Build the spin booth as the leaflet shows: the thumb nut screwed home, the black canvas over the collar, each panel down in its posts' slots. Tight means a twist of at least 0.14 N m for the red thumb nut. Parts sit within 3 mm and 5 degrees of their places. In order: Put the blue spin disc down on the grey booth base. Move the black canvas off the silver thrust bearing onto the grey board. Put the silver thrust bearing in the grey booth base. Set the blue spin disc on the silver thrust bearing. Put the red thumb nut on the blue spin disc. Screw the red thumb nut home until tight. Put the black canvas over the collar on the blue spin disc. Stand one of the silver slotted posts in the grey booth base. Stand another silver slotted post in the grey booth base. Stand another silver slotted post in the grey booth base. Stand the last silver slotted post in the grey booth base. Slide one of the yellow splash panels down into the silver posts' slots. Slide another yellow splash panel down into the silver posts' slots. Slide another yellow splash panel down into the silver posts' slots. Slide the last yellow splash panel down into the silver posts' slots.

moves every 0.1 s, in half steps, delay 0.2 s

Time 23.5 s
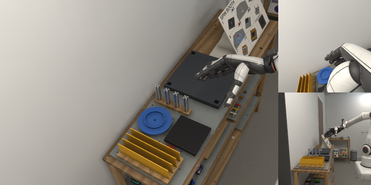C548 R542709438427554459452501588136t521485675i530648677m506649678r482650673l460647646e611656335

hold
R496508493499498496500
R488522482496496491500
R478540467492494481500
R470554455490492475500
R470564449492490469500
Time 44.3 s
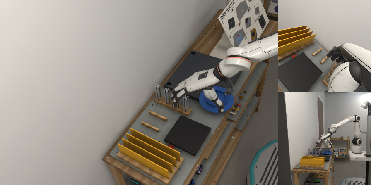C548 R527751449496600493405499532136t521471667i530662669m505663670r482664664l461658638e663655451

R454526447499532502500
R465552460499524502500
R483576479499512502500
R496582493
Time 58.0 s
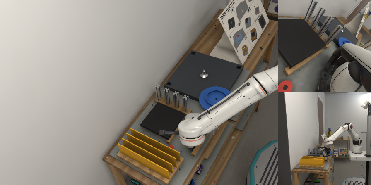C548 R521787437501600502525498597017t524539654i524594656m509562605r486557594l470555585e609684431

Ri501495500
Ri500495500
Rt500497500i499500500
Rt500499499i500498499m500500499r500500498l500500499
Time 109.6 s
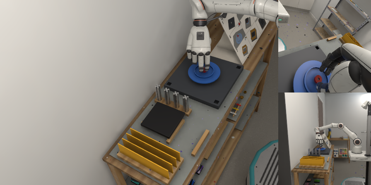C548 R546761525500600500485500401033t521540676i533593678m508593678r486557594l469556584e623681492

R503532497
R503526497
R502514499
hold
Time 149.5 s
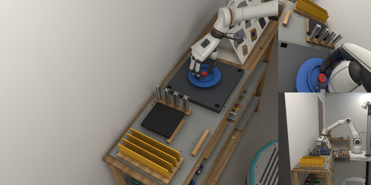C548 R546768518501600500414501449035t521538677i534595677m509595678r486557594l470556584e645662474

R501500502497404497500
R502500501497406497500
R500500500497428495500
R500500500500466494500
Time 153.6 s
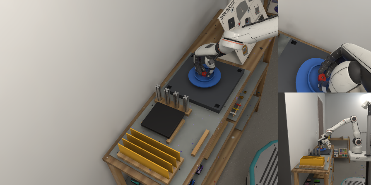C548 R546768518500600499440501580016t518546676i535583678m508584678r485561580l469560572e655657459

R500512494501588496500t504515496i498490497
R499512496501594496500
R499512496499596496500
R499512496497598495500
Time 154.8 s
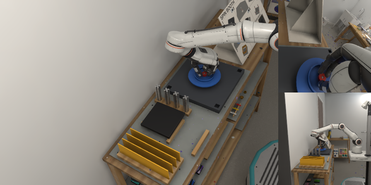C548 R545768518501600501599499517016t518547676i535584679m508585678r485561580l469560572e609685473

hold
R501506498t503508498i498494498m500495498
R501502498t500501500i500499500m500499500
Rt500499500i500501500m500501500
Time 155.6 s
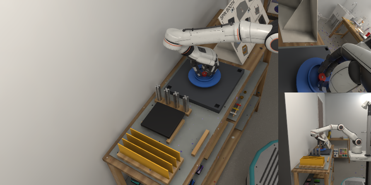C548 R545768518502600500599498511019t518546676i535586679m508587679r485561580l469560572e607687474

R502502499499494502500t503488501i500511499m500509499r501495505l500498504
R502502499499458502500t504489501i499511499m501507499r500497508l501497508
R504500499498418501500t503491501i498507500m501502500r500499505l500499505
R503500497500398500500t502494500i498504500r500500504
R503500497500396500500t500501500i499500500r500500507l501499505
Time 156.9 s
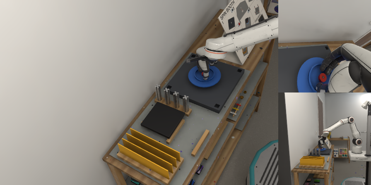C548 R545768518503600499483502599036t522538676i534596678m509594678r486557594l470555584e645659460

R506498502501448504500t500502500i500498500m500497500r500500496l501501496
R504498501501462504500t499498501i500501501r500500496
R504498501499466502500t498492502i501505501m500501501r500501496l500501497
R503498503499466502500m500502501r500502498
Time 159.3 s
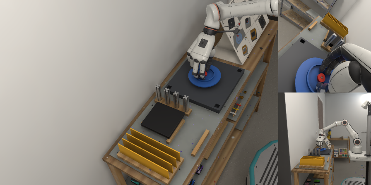C548 R545768518500600500447500415035t521538676i534594677m509595678r486557593l470556584e633671484

R500502500499468496500
hold
hold
hold
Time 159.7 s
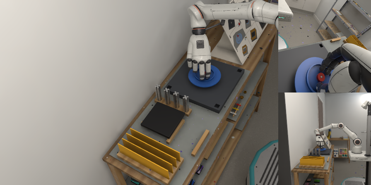C548 R545768519500600499494499400035t521538676i534594677m509595678r486557593l470556584e622681490

hold
R502504499t500502500i499499500m500497500
R502508499t500504500i499497500m500495500
hold
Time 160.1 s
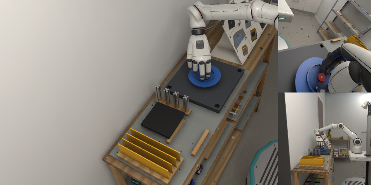C548 R545768519501600499493499400035t521538676i534594677m509595678r486557593l470556584e621681490

Rt500505500i500497500m500496500
Rt500505500i500497500m500496500
R504508501498506499500t500505500m500496500
R504508499500538500500t500505500i500497501m500496501
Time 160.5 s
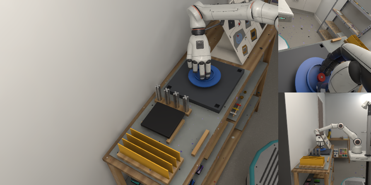C548 R545768518501600500493500400029t522540677i533592677m509589678r486557593l470556584e621681490

R504508499500572500500t500506499i500497500m500501500
R506508500500590500500t500506500i500496500
R506508500500598500500t500502500i500495500
R507508498501600502500t501504499i500499500m500498500
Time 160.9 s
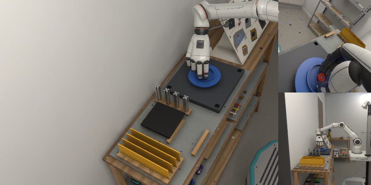C548 R545768518502600500467500406023t521543677i534588678m509586678r486557593l470556584e627676488

R507510498501596504500t503509497i499498499m500495499r500500498l500500498
R507510498501592502500t505516495i499497498m500493498r500500496l500500496
R505508495503576503500t505517495i499495498l501500496
R503508495503562503500t505515496i499494498r499500496l501501496
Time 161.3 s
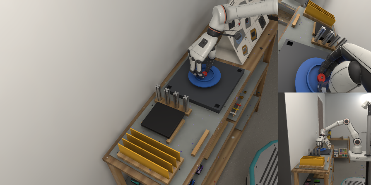C548 R545768519503600499412502452021t518544677i534586678m509586677r486557593l470556584e642664477

R503508495502554501500r499500496l501501497
R503508495502552501500r500500496l501501497
R502508494502544501500r500501496l500501497
R502508494502536501500
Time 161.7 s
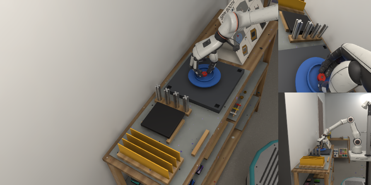C548 R546768519502600498400502501018t518546676i533586677m509584677r486557588l470557579e651659467

R502508494502534501500t506515496r500501496l500501497
R502508492502532501500
R500508492502532501500t507515496m499495498r500501497l500501497
R500508494500532500500
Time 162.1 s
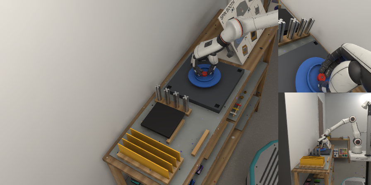C548 R546768519502600499405502530018t518546676i533586677m509585677r486558583l469558575e655657463

R500508494500532500500r499502498
R500508492501532498500
R498508491501532498500
R498508493500534500500
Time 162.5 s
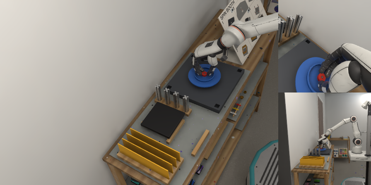C548 R546768518501600499415502552018t518546676i533586677m508584677r486559580l469559572e656657460

R498508493500534500500
R498508493502534499500t505514497r500501499
R498508493502534499500
R498510493501548498500
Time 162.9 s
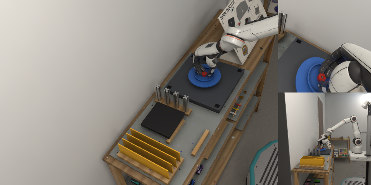C548 R546768518501600498431502572017t518546676i533586677m508585677r486560580l469559572e656657459

R497510495501566498500
R495510495501578498500
R495510495501586498500
R495510495501592498500
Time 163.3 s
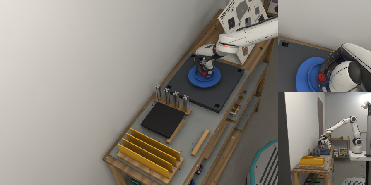C548 R546768518501600499462502592017t517547676i533586677m508585677r486561579l469559572e650658459

R495510497501596496500
R494510498501598496500
R494510498499598496500
R496510501499600498500
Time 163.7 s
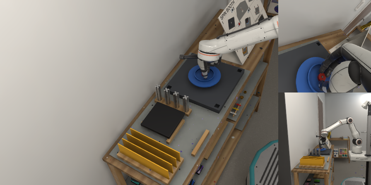C548 R546768518500600499529501596017t517548676i533586677m508586677r486561579l469559572e634664461

R498510501499604498500
R498510501499602498500
R497510503499588498500
R499510502499548498500
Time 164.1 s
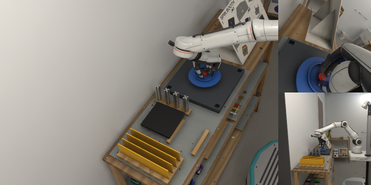C548 R545768518501600500587500550017t517548676i534587678m508586678r486561579l469559572e615677468

hold
hold
R502506501t504510497i499494498
R502502501t502504499i500497499m500497499
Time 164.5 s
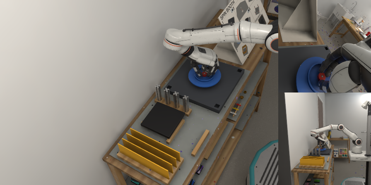C548 R545768518501600500599499510017t517549676i534588678m508587678r486561579l469559572e607686474

R501500502t500499500i500501500m500501500
Ri500501500
Rt500498500i500502500m500502500
R502500501t500497500i500502500m500502500
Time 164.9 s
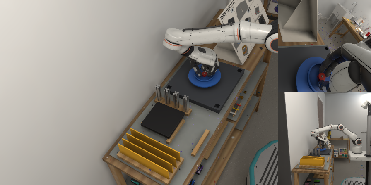C548 R545768518502600499599498511019t517548676i534589678m508588678r486561579l469559572e607687474

Rt501494500i500505500m500504500r500500501l500500501
R502500501500494500500t503490501i499507500m500507500r500496504l500499502
R504500501499458502500t504489501i499507500m501506500r500497509l501497508
R504500499499418502500t505490502i500506501m501505500r500498507l501498505
R503500497499400502500t504492501i500504501l502497505
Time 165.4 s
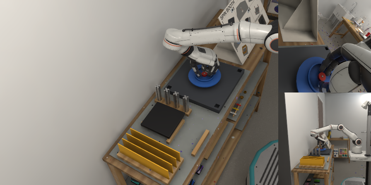C548 R545768518502600499599498512028t518544675i534594678m508592678r486559581l469559573e607687474

R501500496500396500500t501498501i500499501m500499500r500500507l501499506
R503502497500398500500t499505499i500499499r500500505
R503502497499400502500t500512498i500496499m500495499r500501501l500501501
R505502497499400504500t501518496i500493498m500493497r500500496l501501496
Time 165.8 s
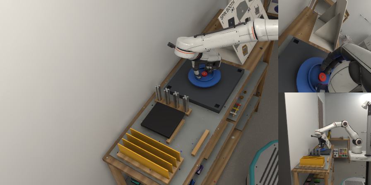C548 R545768518502600499569500572040t522536677i533598678m509597678r486557589l470555581e620673465

R505500497501400504500t501512497i500494499m500495498r500500496
R507500498501404504500t500503500i500497500m500498500r500500496l501501496
R506498500499414504500t499502500r500500496l500501497
R506498500499418504500t497498501i500502501m500500501r500501496l500501497
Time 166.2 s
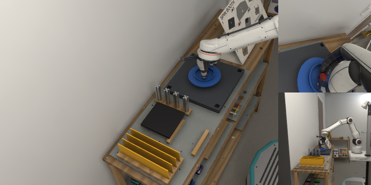C548 R545768518502600499501501600021t523549674i533592676m509590676r486557589l470556580e640661460

R506500502501432504500t497498501r500501496l500501497
R506500502501452504500t497497501i501502501
R504500501499464502500t498497501r499501499
R504500501499466502500r499501502l500500502
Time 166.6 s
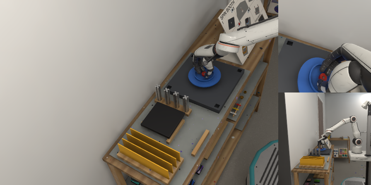C548 R545768517502600499444502583023t523548675i533592677m509591677r486558584l470557576e653657459

R503500503499466502500i500501500r500500504l500499503
R503500503499466502500r500499504l501499504
R504500501498466501500t500495500m500503500r500499504l501499504
R504500501498466501500
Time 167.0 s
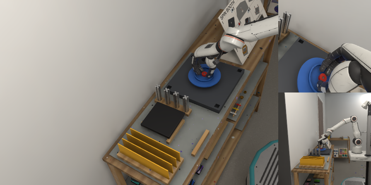C548 R546768518502600500424502565026t522545676i534593678m509591677r486559585l469557577e656657459

R503500503499466502500m500503501r500500503l500499502
R501500502499466502500l500499502
R502500501498468501500t500499500
R502500501498468499500r500500501
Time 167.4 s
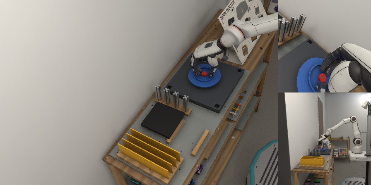C548 R546768518502600500410502543032t522541676i533594677m509594677r486558590l470556581e656657461

R502500501500466500500
R501500502498458501500
R502500501498452501500t500501500r500500499l501501499
R501500502498448501500t499498500i500501500m500501500r500500502l501500502
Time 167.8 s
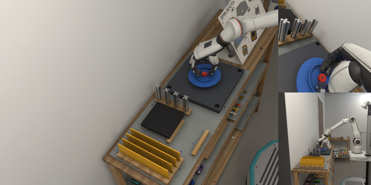C548 R546768518502600500402502519032t522540676i533594677m509593678r486558591l469555583e654657463

R502500501498446501500t499498501i500501501
R501500502498434499500m500502500
R501500502498422499500m500501500r500499501l500500501
R501502502496414499500i501500500
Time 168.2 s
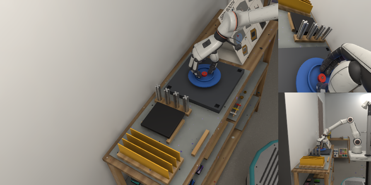C548 R546768518501600500402501480034t521539676i533594678m509594678r486558593l470555584e649660470

R501502502496406499500
R501502502497404497500
R502502501497406497500
R500502500497410497500
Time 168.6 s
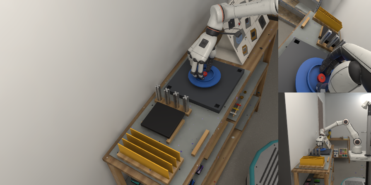C548 R545768518500600501434500425035t521538677i534595678m509595678r486557594l470555585e637668482

R500502500499444496500
R500502500499480496500t500500499i499500500
hold
hold
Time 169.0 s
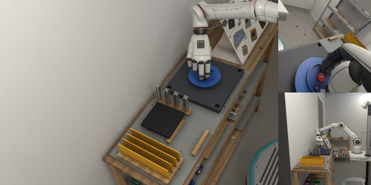C548 R545768519500600500488500401035t521538677i534595678m509595678r486557594l470555585e623680490

hold
R502510499
R504518499
R504520501t500501501
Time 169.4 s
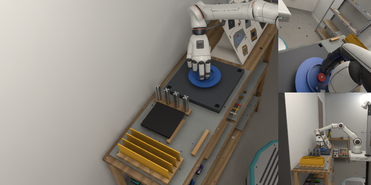C548 R545768519501600499490499401036t521538676i533595678m509595678r486557594l470555585e622681490

hold
hold
R502520501501506498500t501501500m500499500
R504520501501538498500
